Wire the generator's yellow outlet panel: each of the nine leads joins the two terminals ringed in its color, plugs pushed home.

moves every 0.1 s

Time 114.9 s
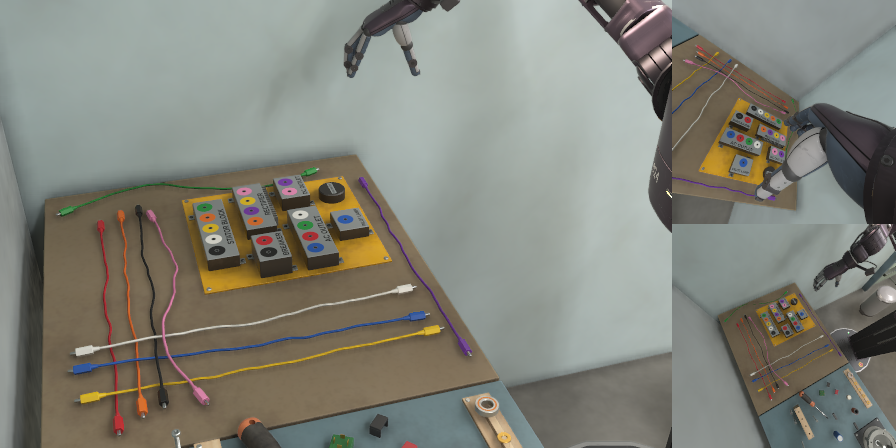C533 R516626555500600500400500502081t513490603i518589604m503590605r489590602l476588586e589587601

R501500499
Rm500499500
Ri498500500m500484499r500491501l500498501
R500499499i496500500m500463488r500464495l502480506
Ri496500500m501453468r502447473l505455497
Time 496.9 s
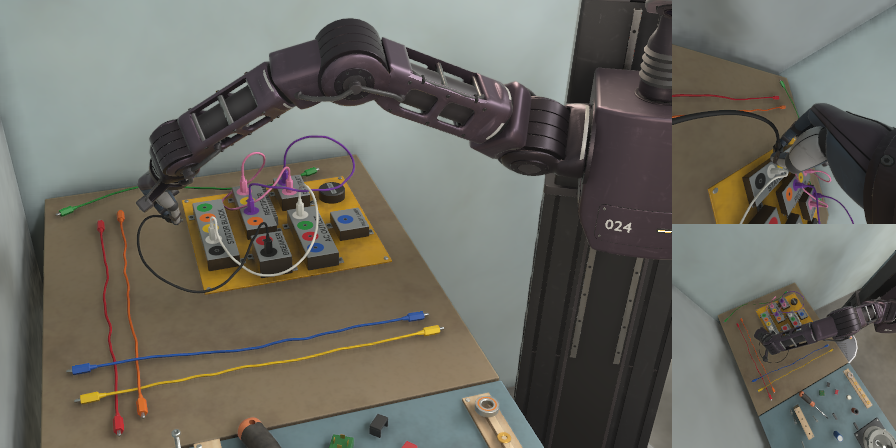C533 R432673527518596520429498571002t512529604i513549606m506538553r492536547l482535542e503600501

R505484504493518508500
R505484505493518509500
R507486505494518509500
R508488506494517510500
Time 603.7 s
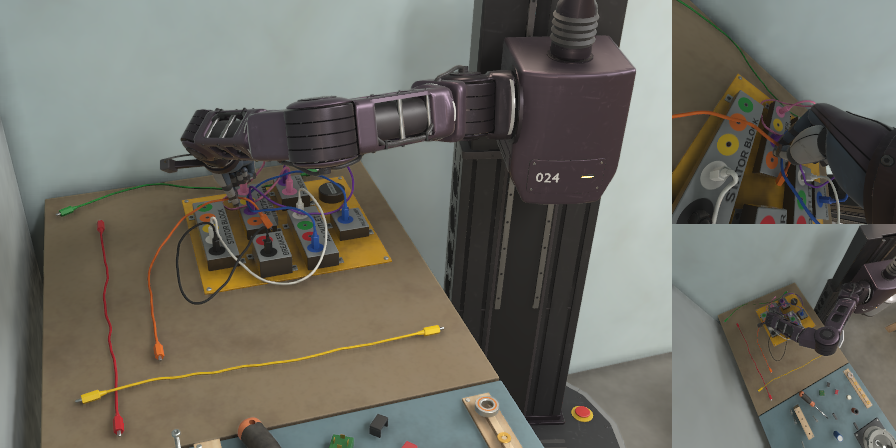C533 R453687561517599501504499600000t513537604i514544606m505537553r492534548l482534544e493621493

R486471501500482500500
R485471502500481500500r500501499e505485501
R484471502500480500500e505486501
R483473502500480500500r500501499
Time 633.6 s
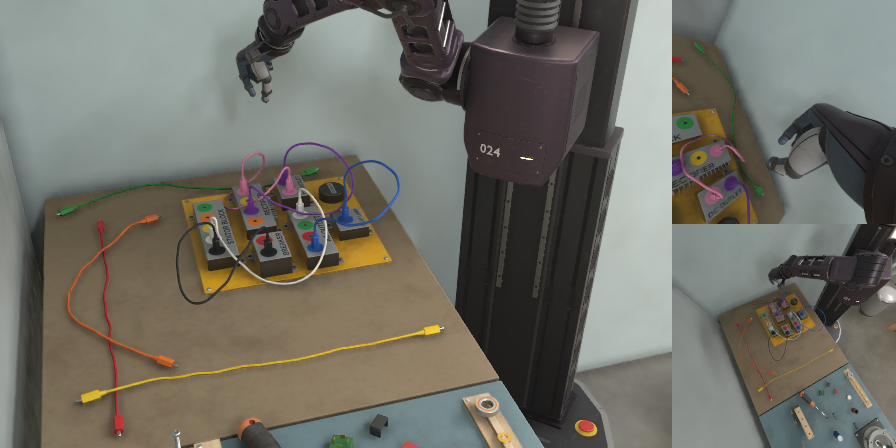C533 R463652592507599510430498571011t512522604i513555605m506536563r492534555l483533550e524581532

R489502467497480502500t500505499i500494499m500500499
R488502467497479502500t501510497i501490497m500500498r500500498l500500498
R489502467496479502500t500499501i500502501m500500501r500501500l500500501
R489502467496479502500m500500501r500500501l500500501
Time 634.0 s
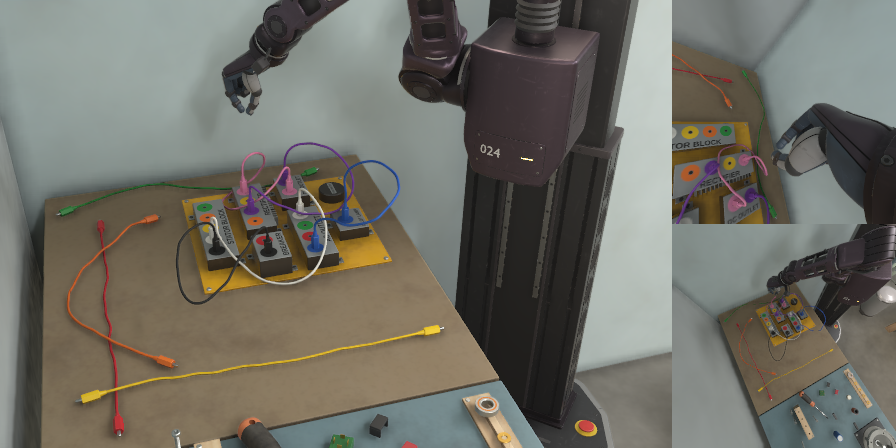C533 R458653578502600507412499547000t513530603i514547604m505536561r492534554l482533549e529573541

R489502467496480502500i499508502r500500501
R489502467496480501500
R489503467496480501500
R488503467496479501500
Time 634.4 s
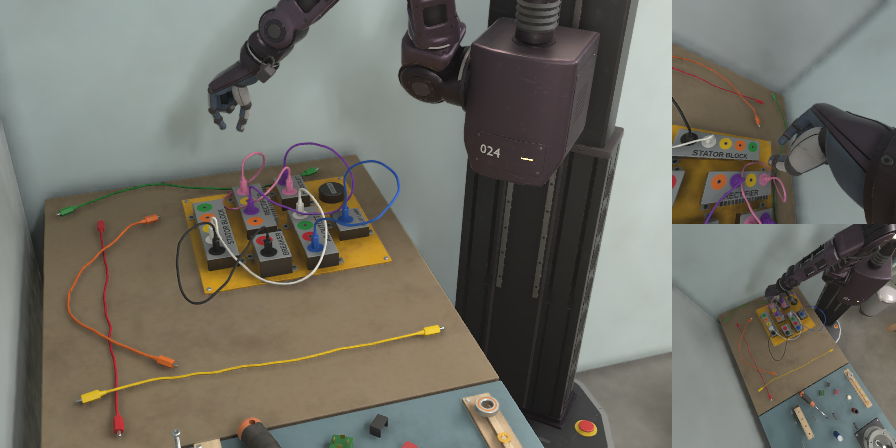C533 R453654565499600503402499521009t513524605i513554606m505536562r492534555l482533550e527568552

R489503468496479500500
R489502468496480500500
R489502467497480500500
R488502467497480500500
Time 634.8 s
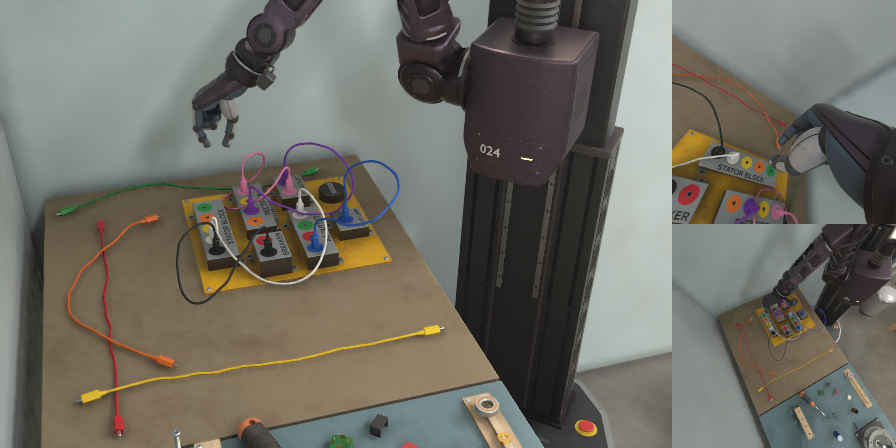C533 R448656553499600498400499494009t513524605i513554606m505536562r492534555l482533550e519566563

R488502468498480500500
R489503469501480501500
R490503469504481502500
R491502469507482503500
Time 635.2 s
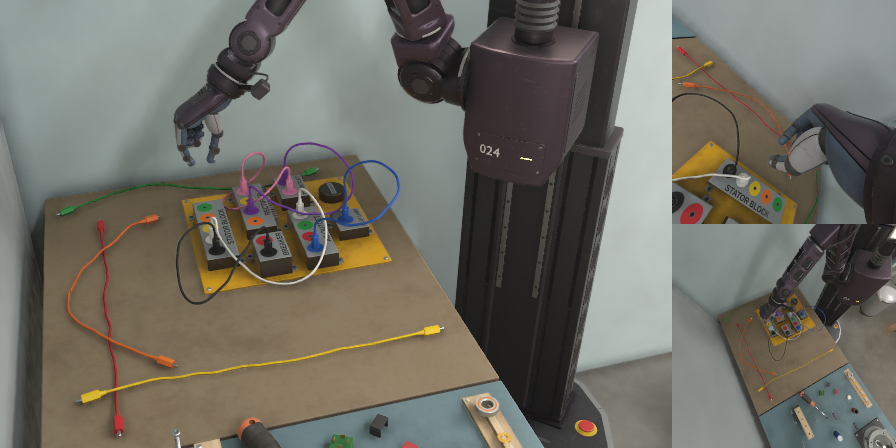C533 R443657540499600499405499468009t513524605i513554606m505536562r492534555l482533550e511567566

R491502469509483504500e493509476
R491502470510483505500e495510474
R491502470509482506500e495511476
R491502471509482507500e497512476
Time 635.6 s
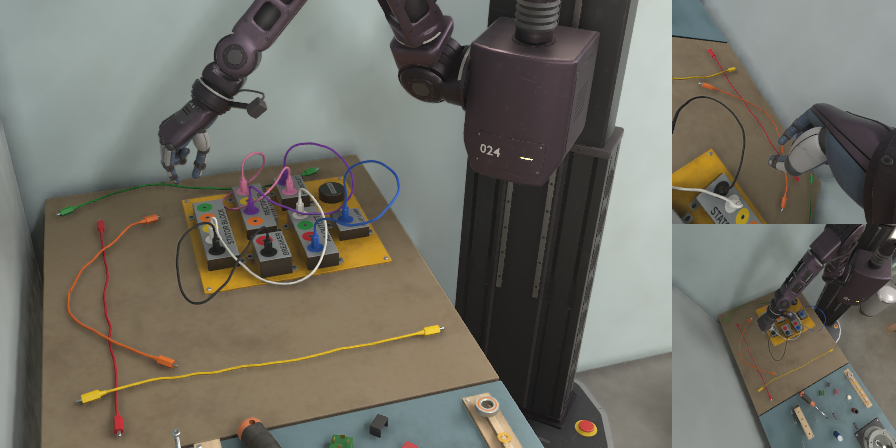C533 R439658529492599511415499447009t513524605i513554606m505536562r492534555l482533550e509571556

R492502471508483507500e499513474
R492502471508483508500e500514474
R492502470507482508500e500514476
R492502471507482509500e499514479
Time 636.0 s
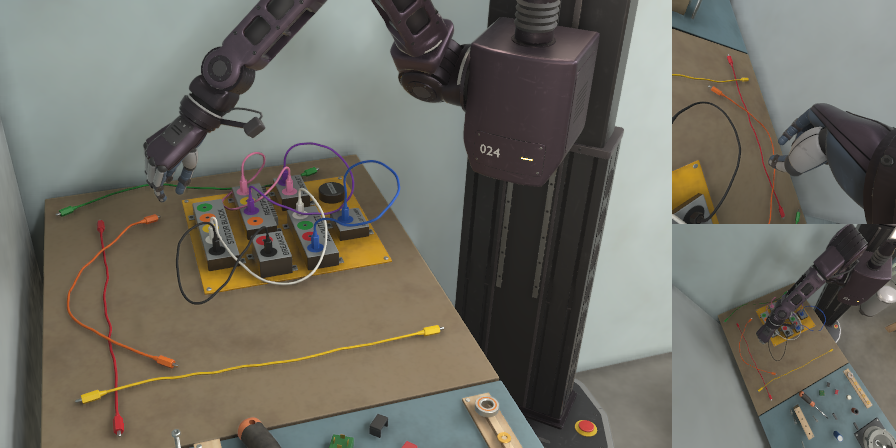C533 R435659518479596518430498429009t513524605i513554606m505536562r492534555l482533550e509577546

R492502471507482509500e498514481
R492502472506483509500e497514483
R492502472506483510500e496514485
R492502472505483510500e496514486
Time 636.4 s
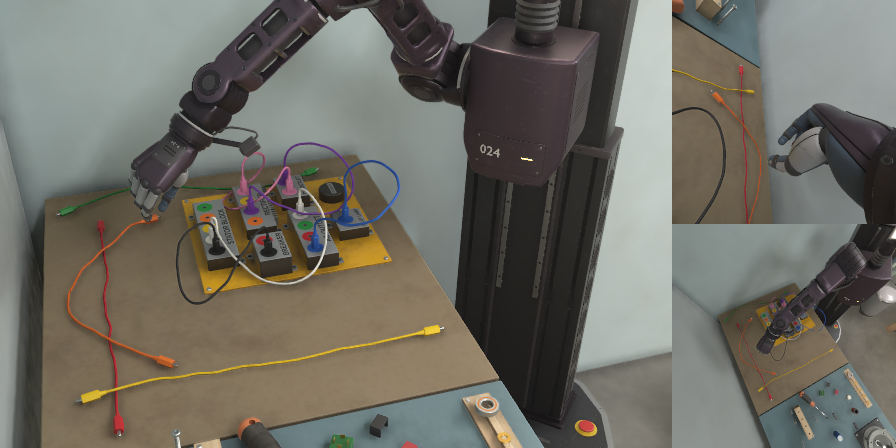C533 R431660507464591520448498414009t513524605i513554606m505536562r492534555l482533550e509582538

R492502472504483511500e495514487
R492502473504482511500
R492502473503482511500
R491502473503482511500
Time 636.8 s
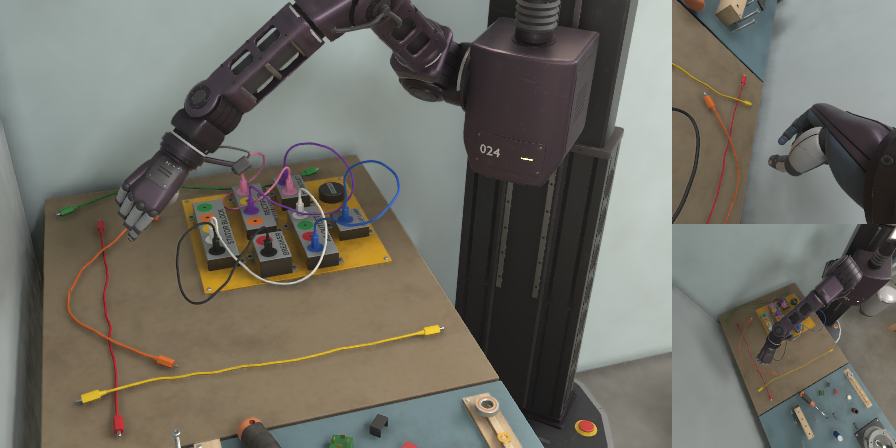C533 R427661496447584515470498405009t513524605i513554606m505536562r492534555l482533550e507588533

R491502472502482511500
R492502473501483512500e493518489
R492503474501483511500
R491507474500483511500
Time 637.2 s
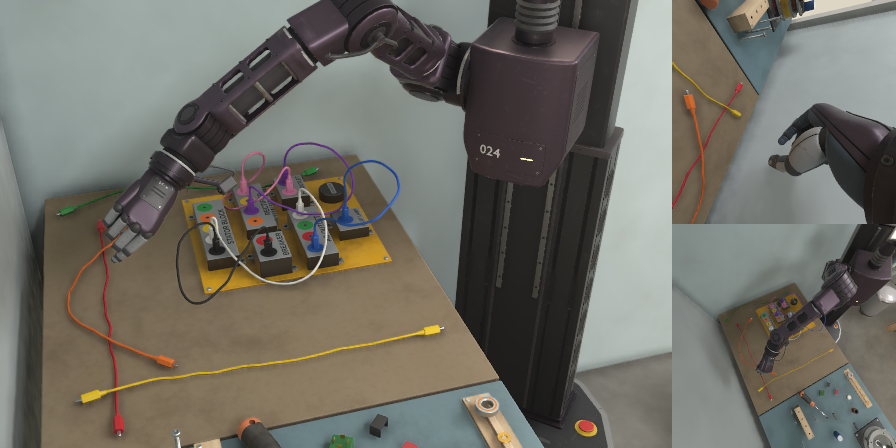C533 R423662485434575503493497400009t513524605i513554606m505536562r492534555l482533550e505595528

R491514474500483510500e490532484
R490525474499483509500e490544480
R491535473499483507500e489554480
R490544473499482505500e485566484
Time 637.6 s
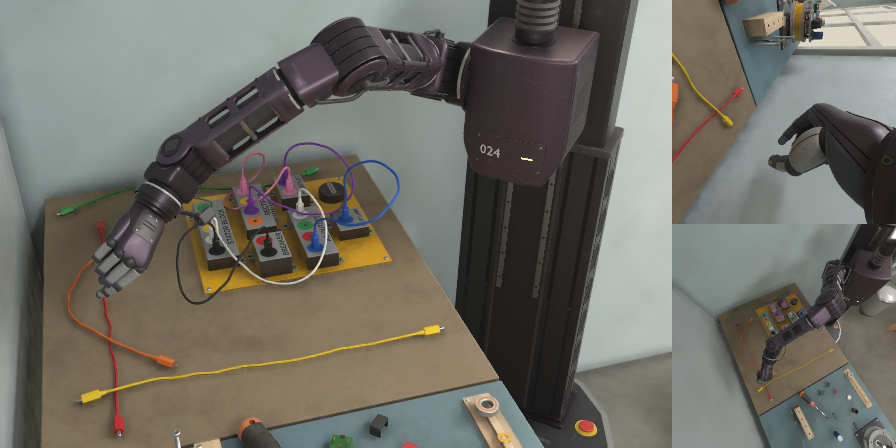C533 R418670474427567487516497401009t513524605i513554606m505536562r492534555l482533550e501610522

R490548473498482504500e481572492
R491547476498484504500e477568502
R493542479498486504500
R495530485499490503500e480545515
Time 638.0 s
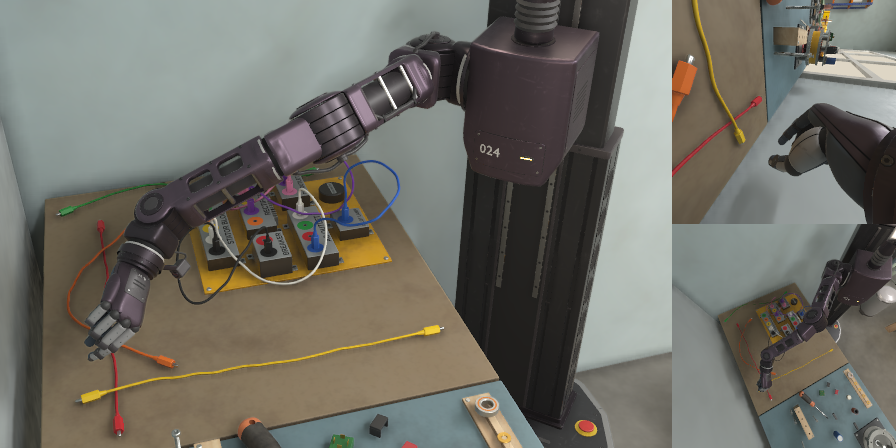C533 R415686465428563471535497406009t513524605i513554606m505536562r492534555l482533550e493635521

R497518491499494502500
R499508496499497501500
hold
R501499501
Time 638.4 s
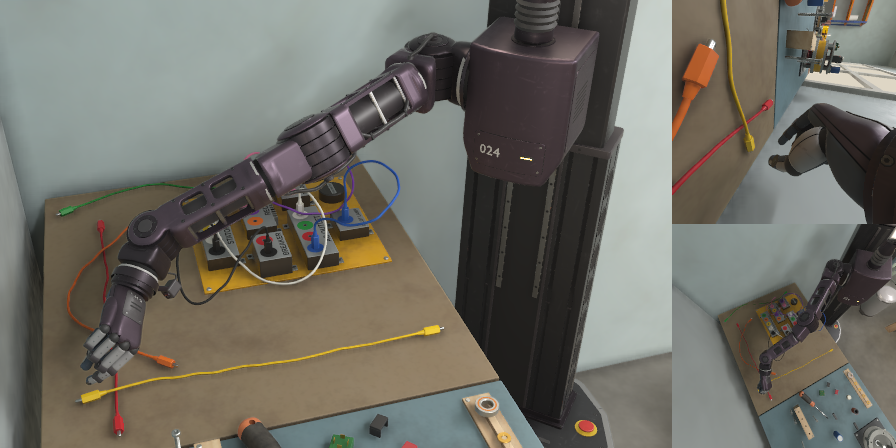C533 R414693461429562465542497410009t513524605i513554606m505536562r492534555l482533550e489644524

hold
hold
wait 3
R501498502
hold
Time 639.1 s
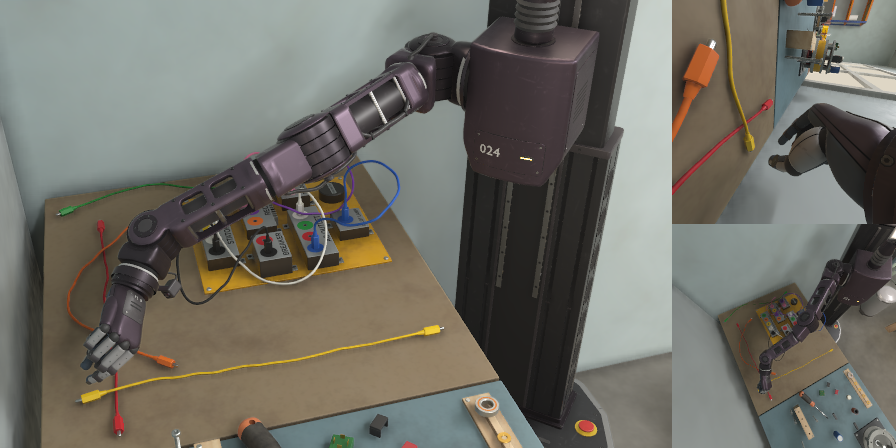C533 R413693461429561465542497409009t513524605i513554606m505536562r492534555l482533550e489643524

hold
hold
R501503500
R501509500
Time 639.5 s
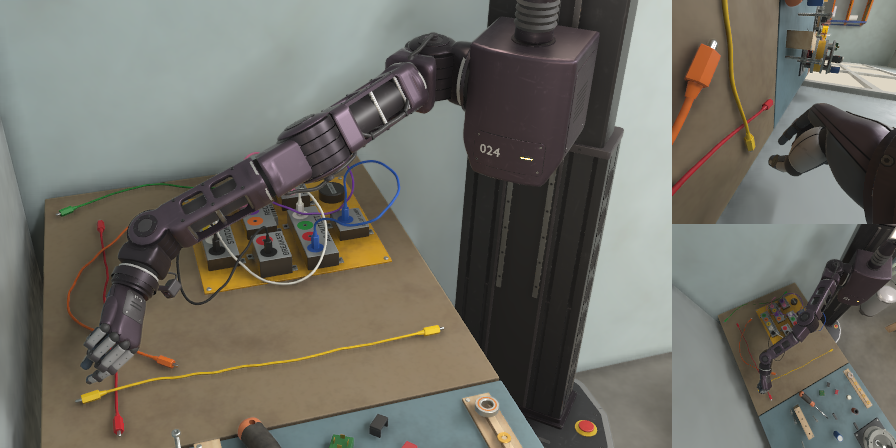C533 R413693461429561465542497409009t513524605i513554606m505536562r492534555l482533550e489643524

R501518501
R501523501500499500500
R502522501
R501516500
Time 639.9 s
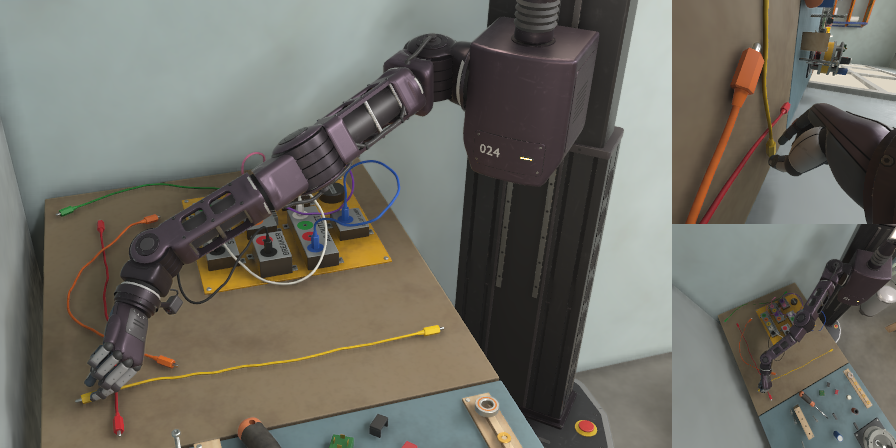C533 R413702462430562465543497410009t513524605i513554606m505536562r492534555l482533550e487650528

R502509500
R502505500
hold
R501501501
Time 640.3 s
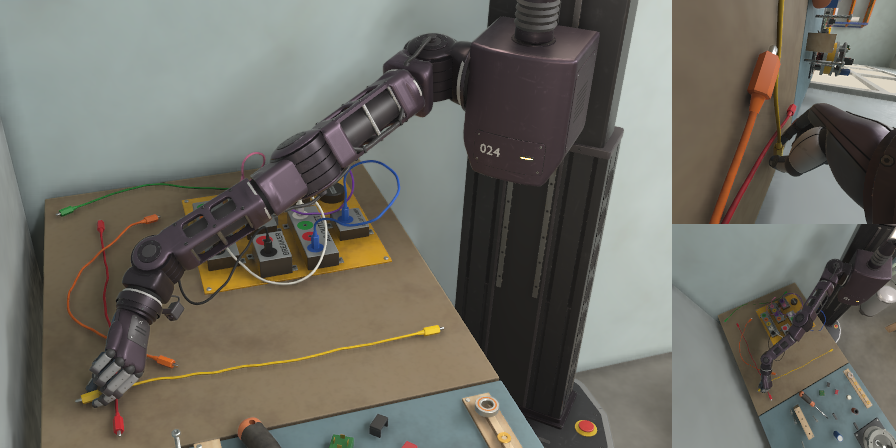C533 R414704461430562464543497410009t512524605i513554606m505536562r492534555l482533550e486653529

hold
hold
Rt501507500i500494500
R501501500
Ri501493500
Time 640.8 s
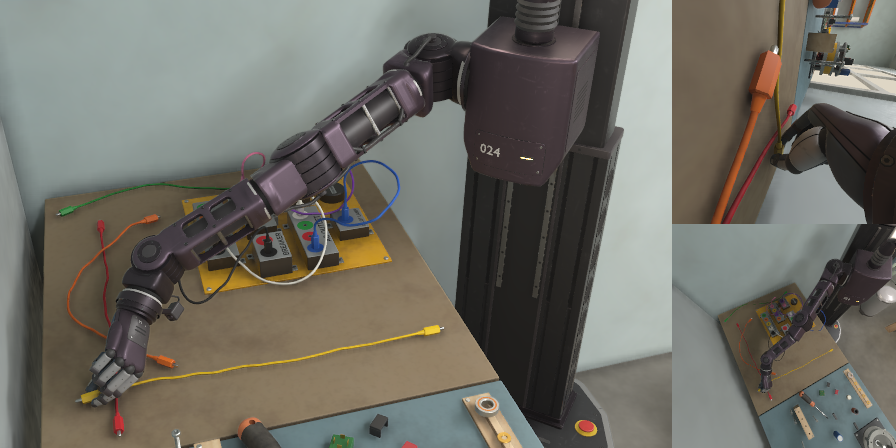C533 R414704461430562464543497410004t511528605i513552606m505536562r492534555l482533550e486653530

Ri501493500
Rt502512496i502487495m500500499r500500499l500500499
Rt503523490i504477489m500500497r500500498l500500498
Rt505530485i507470483r500500497
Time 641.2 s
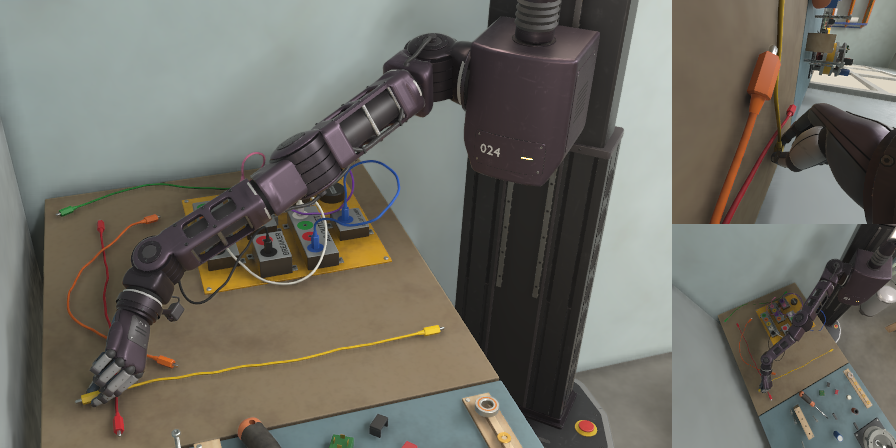C533 R414704461430561464543497410000t512530604i513550606m505536561r492534555l482533549e486654530

Rt504528486m500500497l501500498
Rm500500497r500500498l501501498
Rr500500498
Rm500500497r500500498l500500498
hold
Rm500500497r500500498l500500498
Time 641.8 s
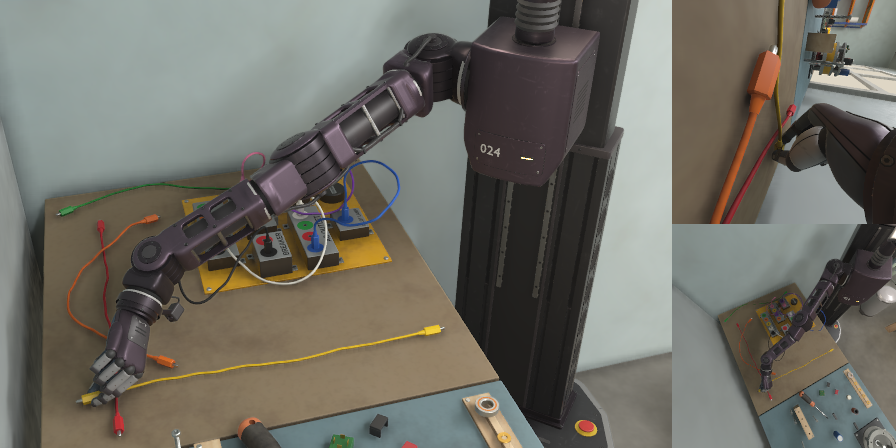C533 R414704461430561464543497410000t512532604i513550606m506537556r492533551l482534546e486654530

R500499502t503526487i506471484r500500498
R500495502t503525488i506471485m500500498r500501498l500501498
R501485501
R502472500t503521491i505475488m500501499r500501499
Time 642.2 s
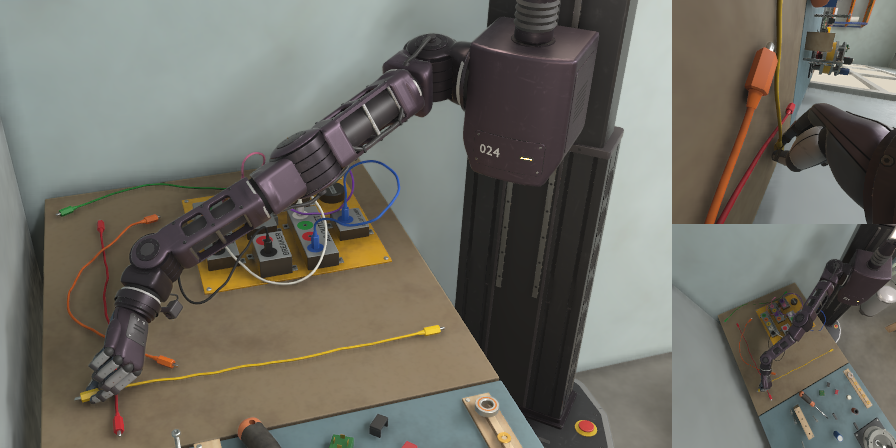C533 R413703461430562464543497410000t512531604i513550606m506537554r492534548l482535544e486652528

R502461500t501514495i503483493m500501499r500501499l500501499
R502454500t501511497i502486495
R501452501t501511496
R501451502501502499500t501513496r499501499
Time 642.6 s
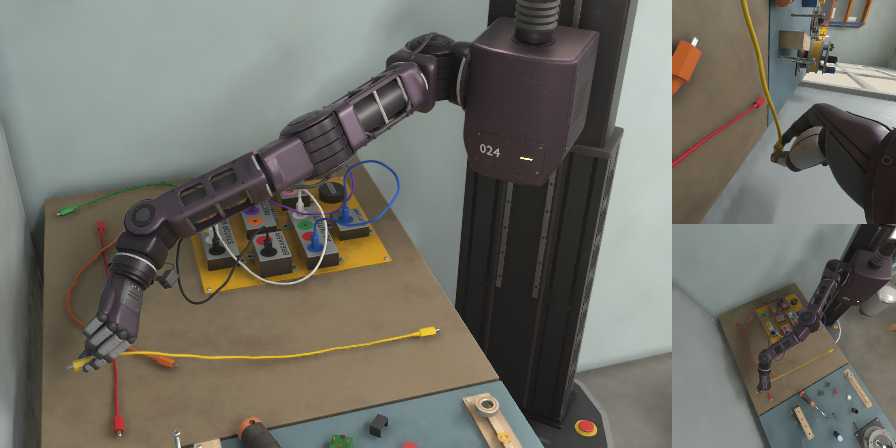C533 R413687461430562464543497410001t512529605i513549606m506538553r492535547l482535543e491640523

R503453505502504497500i502487495
R504455508503507494500
R505459513503510491500
R506464517504513489500e512470496
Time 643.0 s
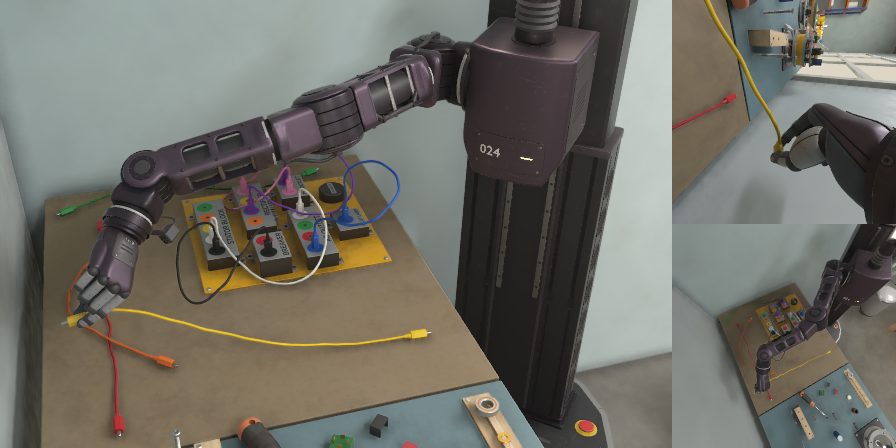C533 R414670464432568472536497407002t512529605i513549606m506538553r491536547l481536543e495628520

R507471521504515487500e511468499
R508478524504515486500t501515495i502487495e510469502
R508485527504515486500t501517494i503484494e508469505
R509491529503515486500t501520492i503482492e506470507
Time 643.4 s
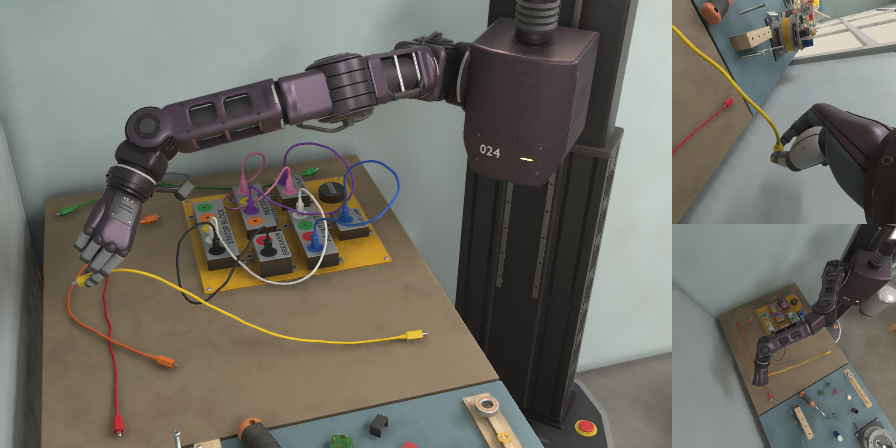C533 R417662474441580488516497401001t512529605i513549606m506538553r491536547l481536543e499616520

R509493530502516486500t502522491i504480491e504470509
R510494530501516485500t503524490i501477489e503473510
R510494530501515485500t508524489i499476487e503478509
R509494530500515485500
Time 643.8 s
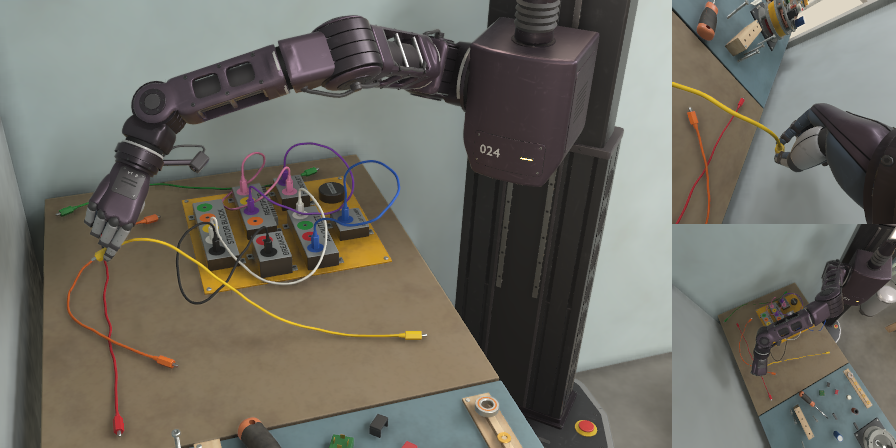C533 R421660486457590500495498400000t508531604i514548605m506538553r491536547l481536543e501606524

R509494531499515486500
R509494531498516486500t508518493i503482493
R509495532498516486500t505512496i502489496r500501500
R508494531497515486500
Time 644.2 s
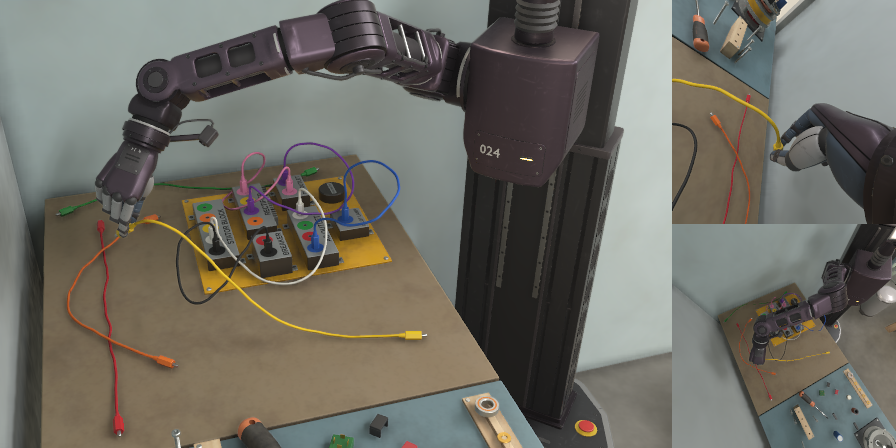C533 R424658497475597505474498403001t514530605i513549606m506538553r491536547l481536543e503601526

R508495532496515486500t500513496e498486511
R509494532495515486500t499512496e497485512
R509495532495516486500e497486512
R509495532494516487500
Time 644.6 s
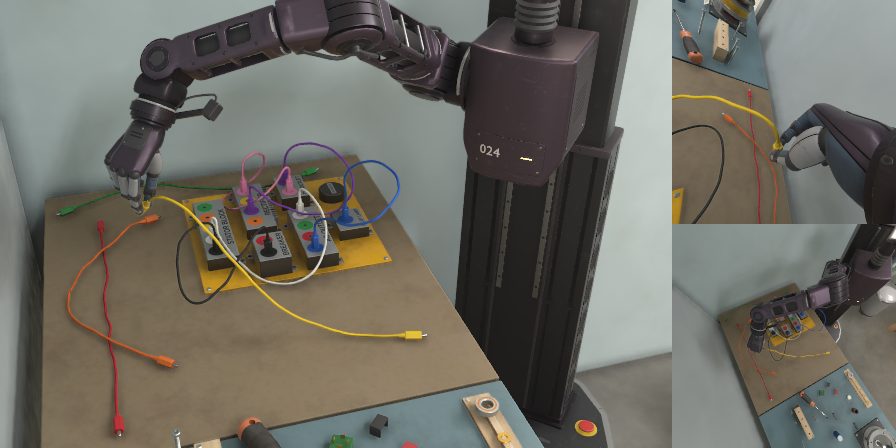C533 R428657510494600502455499411001t514530605i514549606m506538553r491536547l481536543e502595530

R509495532493515488500
R509495532492515488500
R509495533492515488500
R509495533492516488500
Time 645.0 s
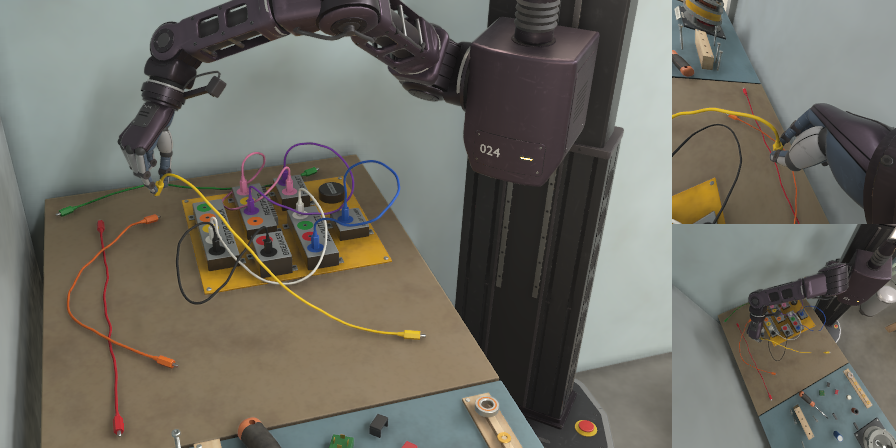C533 R431655522510599491437499422001t514530605i514549606m506538553r491536547l481536543e501590535

R509496532491516489500e495486519
R510496532490516490500e495485521
R510498533490515491500e494487522
R510502532490514491500e492490521
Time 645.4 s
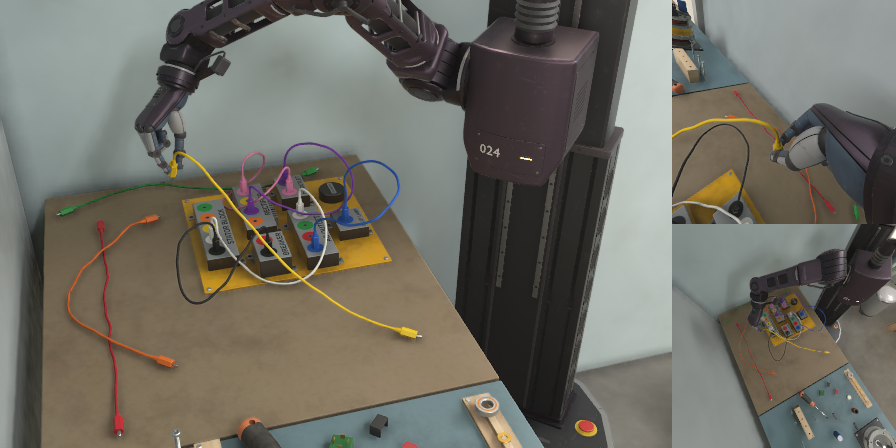C533 R434654532519596477424500435001t514530605i514549606m506538553r491536547l481536543e500585542

R509510530490514492500
R508521528490513493500
R508530526491512495500
R508536524491511495500
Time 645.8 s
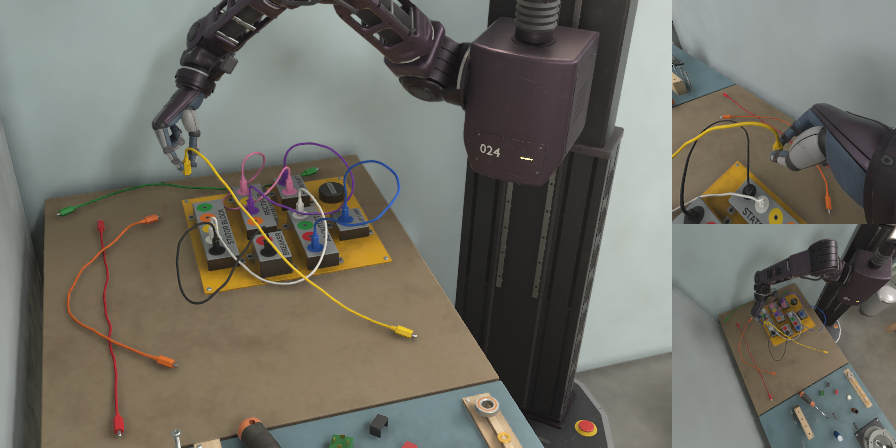C533 R438660544522588459412500452001t513530605i514549606m506538553r491536547l481536543e494584550

R509539524491511495500
R508540524491511496500
R508538524492511497500e470516533
R507534522492510497500t499513495i501487495e472513541
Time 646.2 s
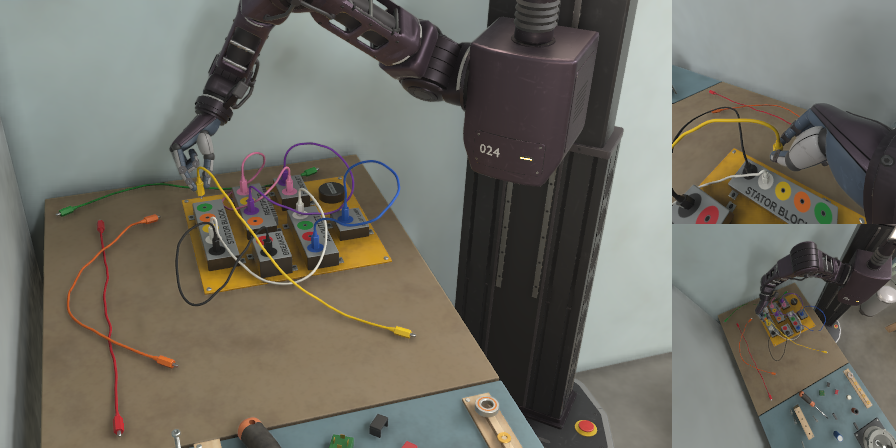C533 R440674552521582447407500464001t513530605i514549606m506538553r491536547l481536543e483590559

R507527517493508498500e478512536
R505518511496505499500e486510521
R503510505498502499500
hold
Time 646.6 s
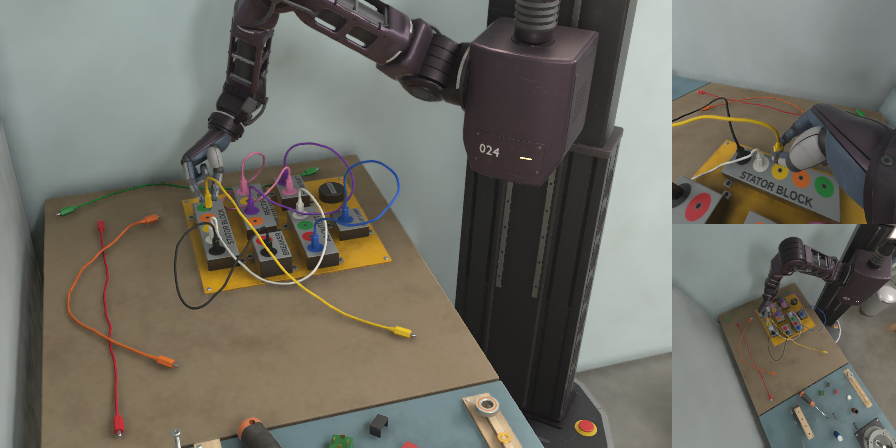C533 R442684558517577438404500473001t512530605i513549606m506538553r491536547l481536543e477594569

R501500500500500500500
hold
hold
hold
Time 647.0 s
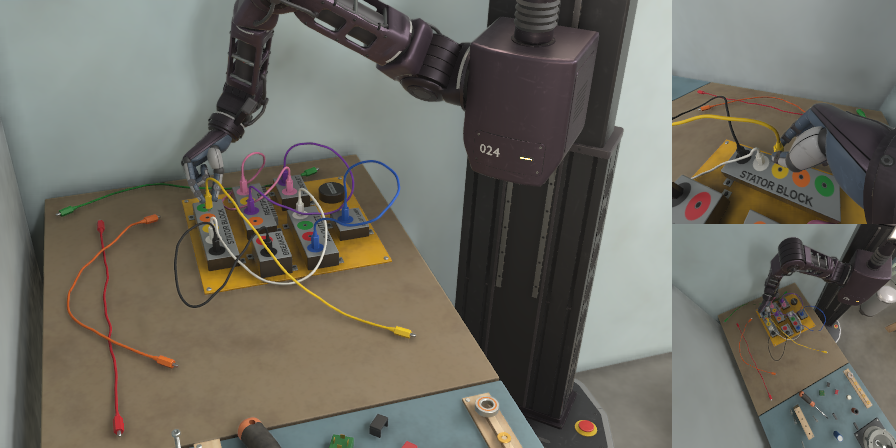C533 R442684558517577438404500473001t512530605i513549606m506538553r491536547l481536543e476594569

R501500500
hold
R501501500t501511497i502490497
R501503500500500499500t501510497i501491497
R500507500t501509497i501492497
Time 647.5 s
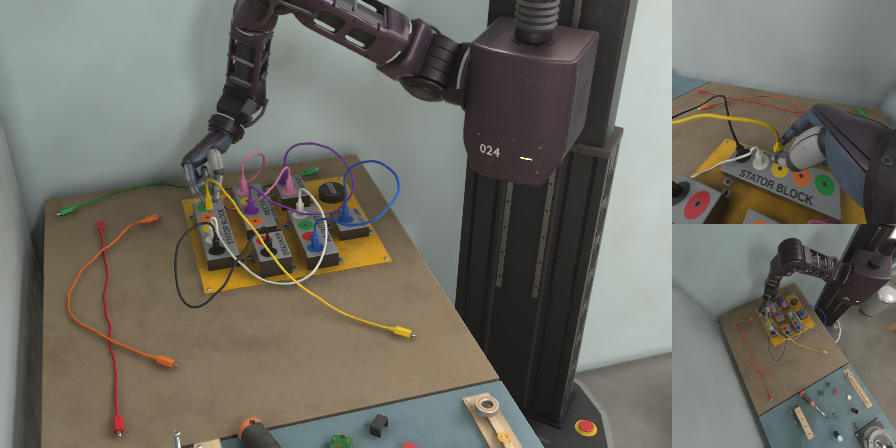C533 R442684558518577438404501473001t512530605i513549606m506538553r491536547l481536543e476594569

R500511500500500499500i501492498m500500501r500499501l501499501
R500512500500500499500t501508498
R500511500t501507498i501493498m500500502r500499502
R500507500500500499500l500500501
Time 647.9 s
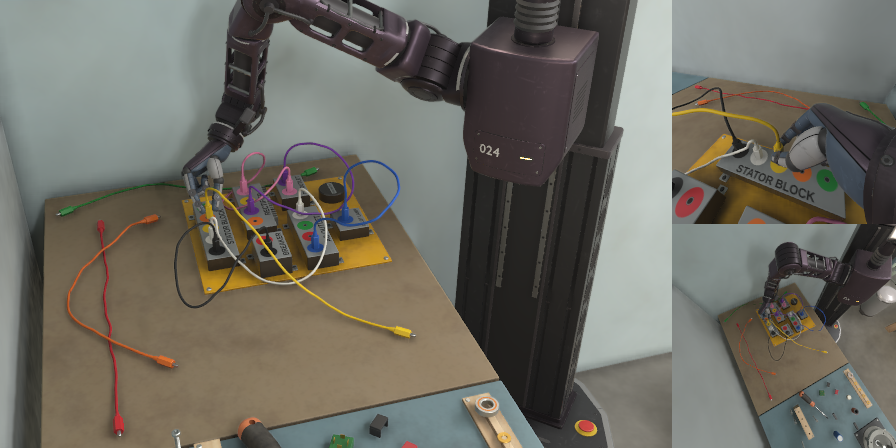C533 R442689558519576438404502473002t512529605i513550606m506538554r491535548l482535544e474598570

hold
Rm500499501r500500501
Rl500499501
Rm500500501
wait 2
R501500499t501507498
R501500498
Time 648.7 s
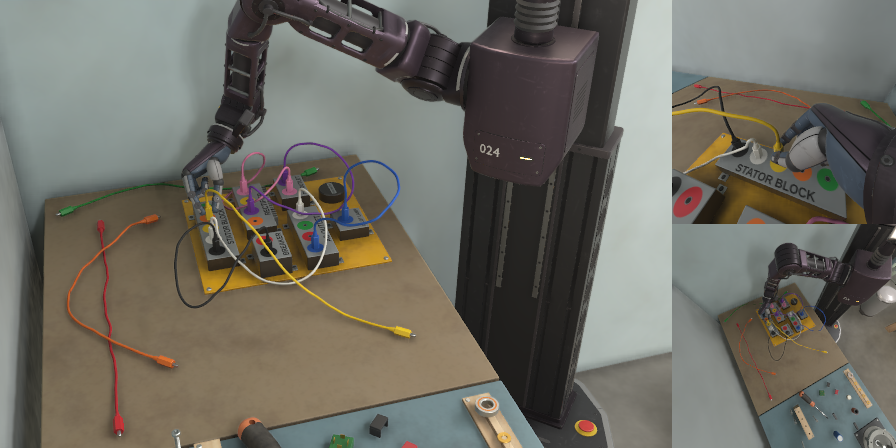C533 R442690558519576438404503473002t512529605i513550606m506537556r491535550l482534545e473598570

hold
hold
hold
hold
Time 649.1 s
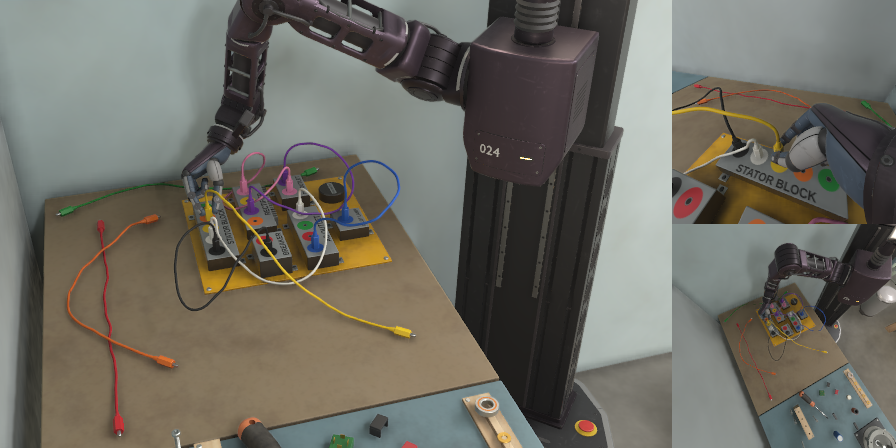C533 R442690558519576438404503473002t512529605i513550606m506537556r491535550l482534545e473598570

R501501501501500501500t501508497i502492497m500500501
R502503502t501511496i502489496m500500499r500500499l501501499
R502505501501500502500t501512496m500500498r500501498
R501507500501500501500l500501498
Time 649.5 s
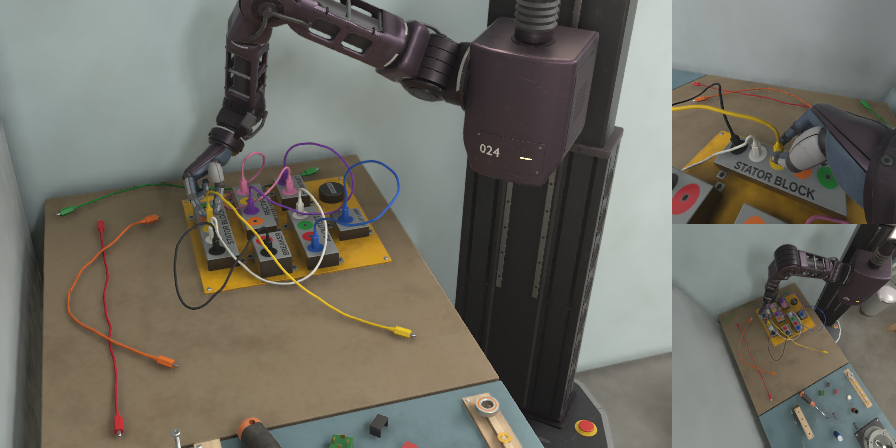C533 R442691558518577439404501473001t512530604i514549606m506537555r491536548l482535544e473599570

R501507500m500500498
R501506500r500500499
R501505500
R501504500t501513496i502488496
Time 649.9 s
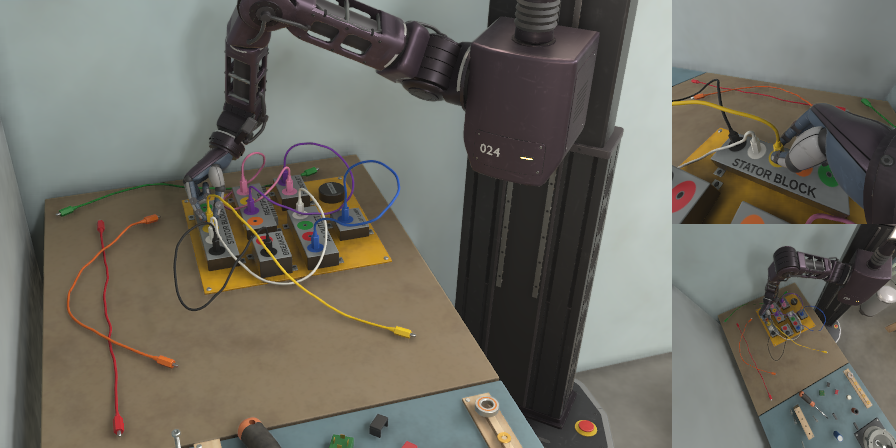C533 R442693558518577439404501473001t513530604i514549606m506537553r492536547l482535543e472601570

Rt501515495i502486495
Rt500517494i502483494
Rt501518493i503481492
R501503500t501520492i504479491
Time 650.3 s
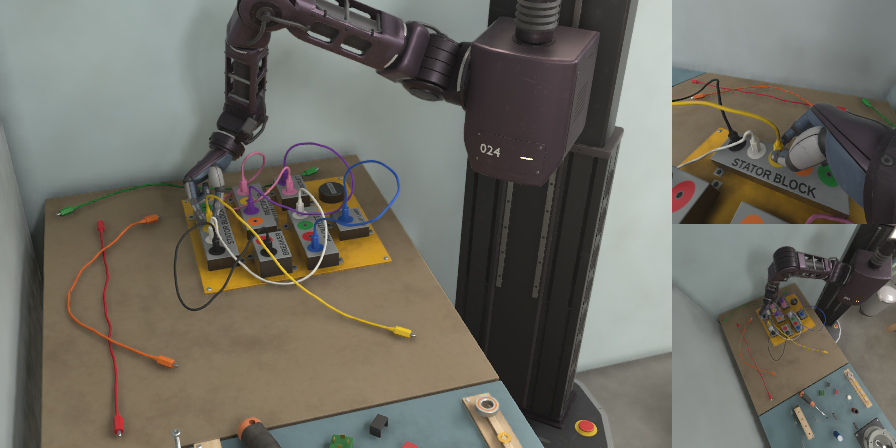C533 R442693558518577439404501473000t513531604i513549606m506537553r492536547l481535543e472601570

Rt501522490i505477489
R501503500500496500500t503530484i507469482
R500504499500488500500t503532482i507467480
R499504499501481500500t503532482
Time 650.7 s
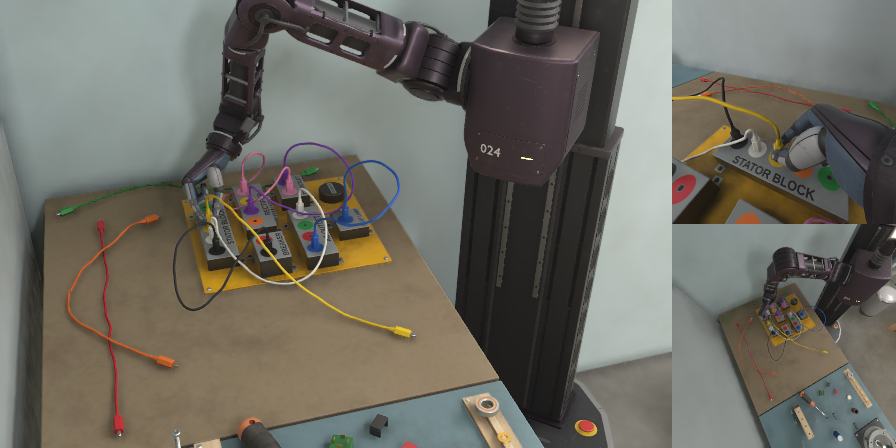C533 R442694558523577441407501464000t513531604i513549606m506537553r492536547l481535543e471602571

R499504499501478499500t503532482e494508514
Re496503518
R502504501500502500500
R503503501501515500500
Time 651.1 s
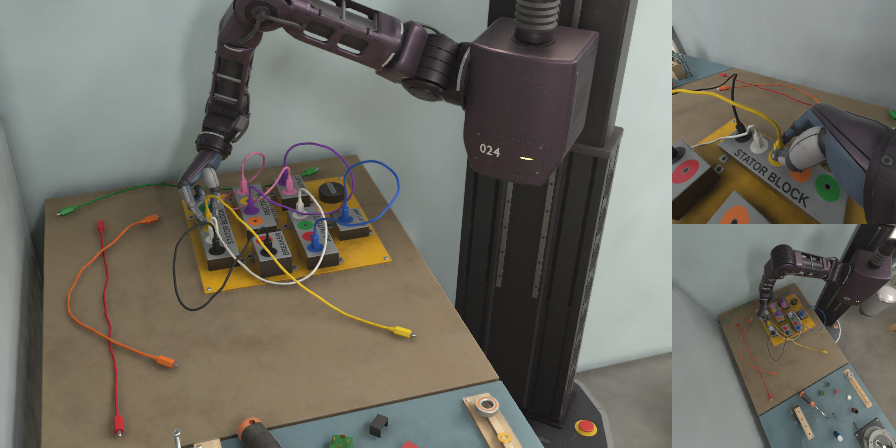C533 R442694558530577444411501455000t513532604i514549606m506537553r492536547l481535543e470603575

R504503500501522500500
R504503500501523500500
R504503500500523500500
R504503501501522499500
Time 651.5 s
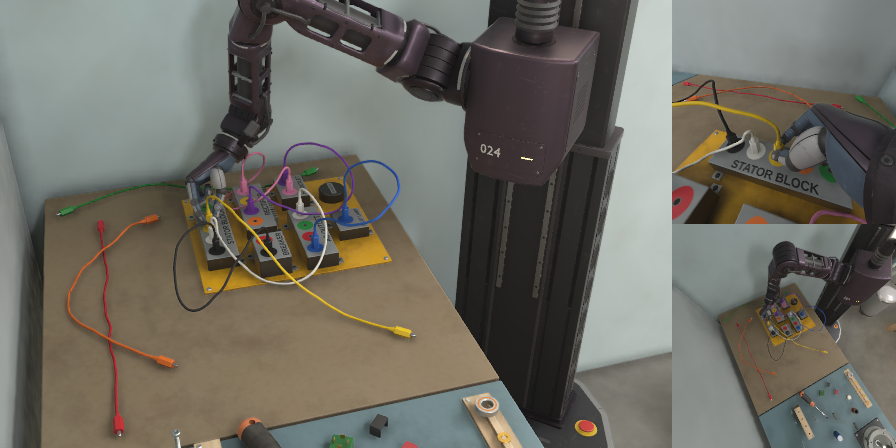C533 R442694558512577437402501482000t513532604i514549606m506537553r492536547l481535543e472600574

R504503500501523499500
Re501499497
R501504500501498500500
R499504500500484500500
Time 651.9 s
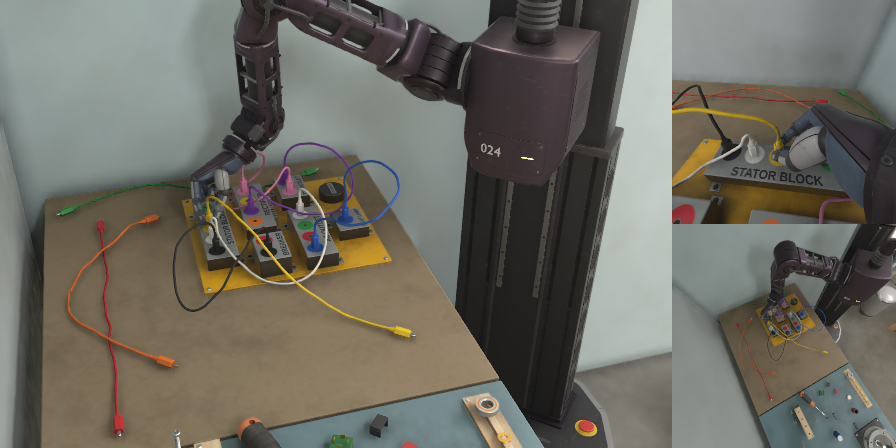C533 R442694558505577437400501493000t513532604i514549606m506537553r492536547l481535543e472599573

R499504500500479499500
R499503500501482499500
hold
R501503500
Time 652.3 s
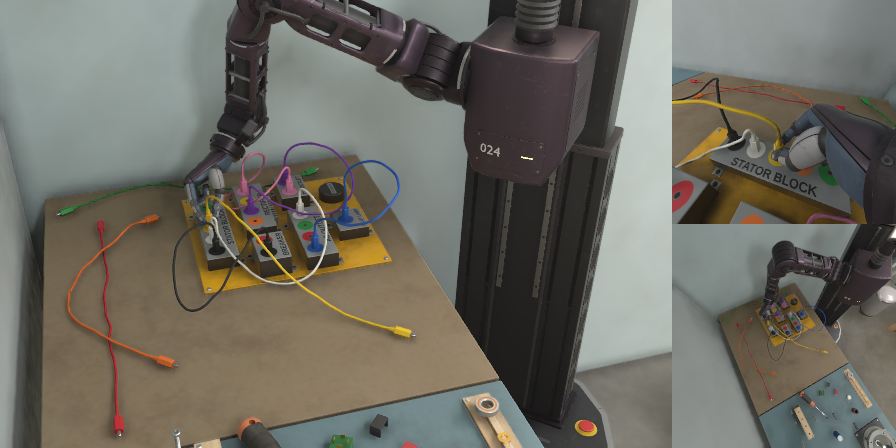C533 R442694558518577439404501474000t513532604i514549606m506537553r492536547l481535543e471600575

hold
hold
R501504500500491500500
R500505499500483500500
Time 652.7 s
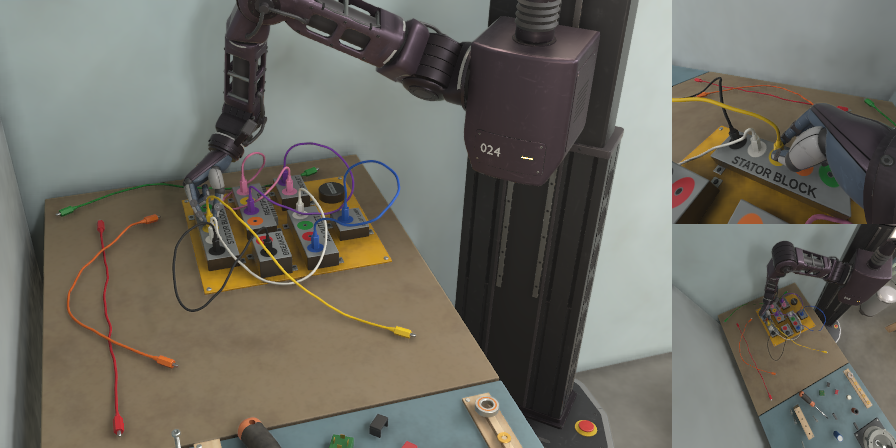C533 R442694558521577440405501467000t513532604i514549606m506537553r492536547l481535543e471601576

R499506499501478500500
R499507500501480499500
R501507500501494499500
R503506501501509499500
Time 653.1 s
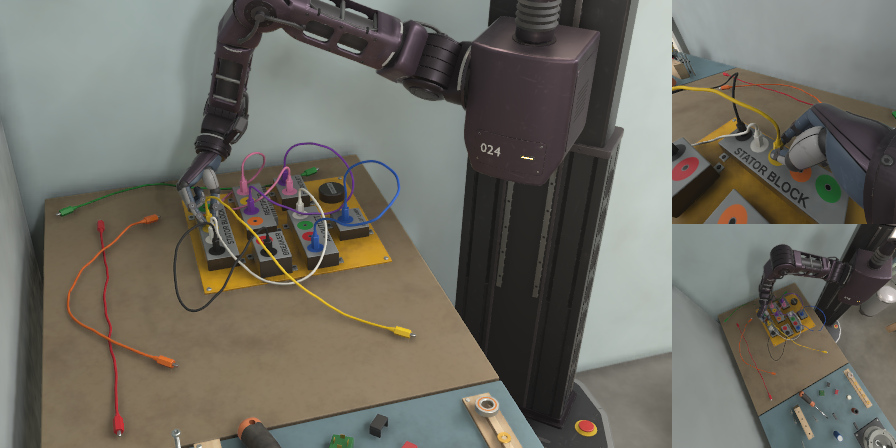C533 R441695558532577445413501450000t514532604i514549606m506537553r492536547l481535543e469604576

R504506501501520499500t503532482e503494503
R504506501501522500500e503494502
R505506501501522499500e503495499
R505506500502523499500e503497495
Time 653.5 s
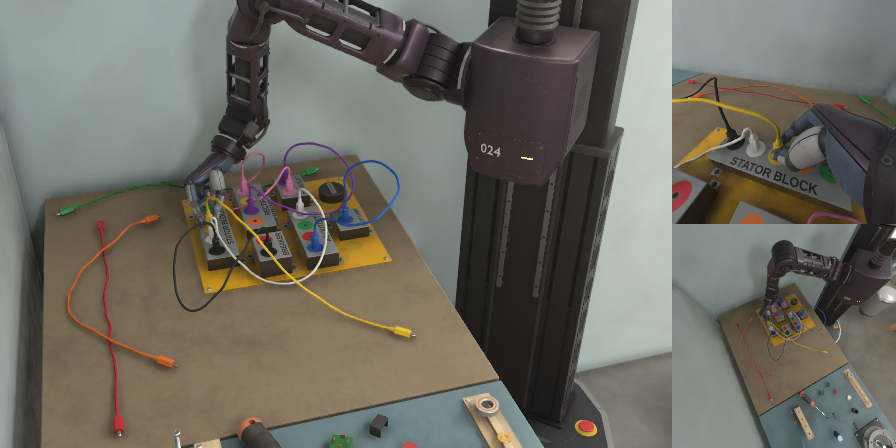C533 R442695558514577438402501479000t514532604i514549606m506537553r492536547l481535543e471601577

R504506500501523499500
R504505500501520499500
R503504500501506499500
R501504499501491499500
